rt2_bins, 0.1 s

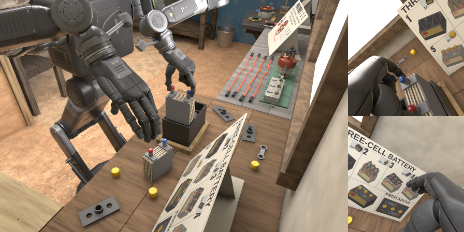R 472 -290 340, 0 0 -100, 100 0 0, 96, tips 15 -12 123, 21 106 124, 4 106 125, -13 107 122, -28 104 102. L 386 14 231, 0 1 -100, -99 -16 0, 46, tips 14 -6 125, 13 -87 125, 6 -45 63, -10 -43 56, -22 -42 51. Base. Camera 780 -587 671, -46 65 -61, 81 58 2

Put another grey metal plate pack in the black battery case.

0 128 128 128 128 128 128 0 128 128 128 128 128 128 128 128 128 128 128 128 128 128 128 128 128 126 128 128 128 175 128 128 128 128 128 128 128 128 128 128 128 128 128 128 128 128 128 128
